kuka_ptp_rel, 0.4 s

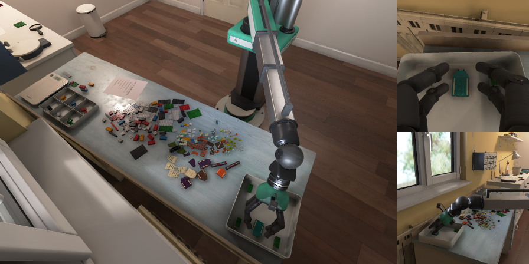R joints -34 210 231 -20 -49 119, 985 548 45, 69 15 -71, 21 -98 0, 38, tips 18 -27 147, 18 27 147, -18 31 147, -18 -31 147. Torso joints 640. Camera 1157 476 716, -42 -38 -83, -62 79 -4

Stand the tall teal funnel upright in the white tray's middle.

PTP_REL {A1 2.19, A2 -49.9, A3 -50.3, A4 1.50, A5 10.17, A6 -5.92}
GRIP(18.4)
SET_thumb({thumb_x 0.0, thumb_y 10.0, thumb_z 0.0})
SET_index({index_x 0.0, index_y -9.8, index_z 0.1})
SET_middle({middle_x 0.0, middle_y -11.5, middle_z -0.3})
SET_ring({ring_x 0.0, ring_y 12.2, ring_z -0.3})
SET_torso({t1 -1.5})
